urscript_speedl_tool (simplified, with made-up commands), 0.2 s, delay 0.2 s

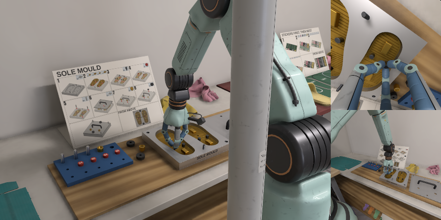R 54 601 958, -1 100 0, -82 0 -57, 7, tips 0 -10 146, 10 6 146, -10 6 146. Base. Camera 657, 1 44 90, 100 -3 0

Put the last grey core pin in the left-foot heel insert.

speedl(in_tool([0.001, 0.000, 0.018, 0.00, 0.00, 0.00]), a=5)
rq_move(255)
set_thumb([0.000, 0.000, 0.000])
set_index([0.000, 0.000, 0.000])
set_middle([0.000, 0.000, 0.000])
set_base([0.000, 0.000, 0.00])
